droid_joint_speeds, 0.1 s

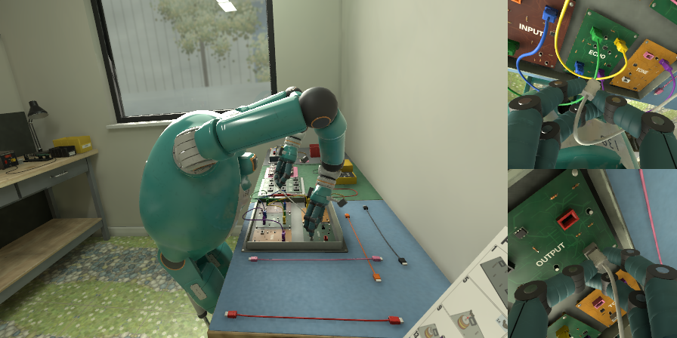R joints 125 38 -119 104 -59 70 11, 364 -119 40, -33 -28 -90, -43 -81 41, 0, tips 0 -3 142, 12 18 148, -12 -4 141. L joints 117 61 -91 132 -60 58 15, 262 44 144, -35 -26 -90, 38 -92 11, 0, tips 0 8 143, 12 -14 147, -12 6 142. Torso joints 437. Base. Camera 305 -937 501, -13 95 -28, 99 11 -8

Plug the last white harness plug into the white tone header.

[-0.07, -0.03, -0.02, -0.03, -0.06, -0.05, 0.00, 1.00, 0.000, 0.000, 0.000, 0.000, 0.000, 0.000, 0.000, 0.000, 0.000, 0.01, -0.01, 0.00, 0.00, 0.00, 0.00, 0.01, 1.00, 0.000, 0.000, 0.000, 0.000, 0.000, 0.000, 0.000, 0.000, 0.000, -0.001, 0.000, 0.000, 0.00]
